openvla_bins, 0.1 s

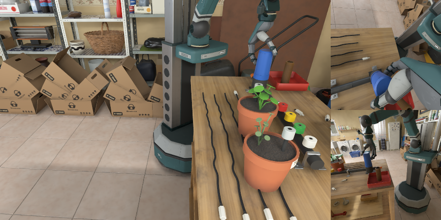R 389 -208 882, 32 95 -5, -40 18 90, 75, tips 15 -3 124, 22 87 126, 4 88 125. Base. Camera 1249, -1 -87 -50

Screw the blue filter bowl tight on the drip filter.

128 129 127 128 108 116 201 128 128 128 127 130 128 128 129 128 128 128 128
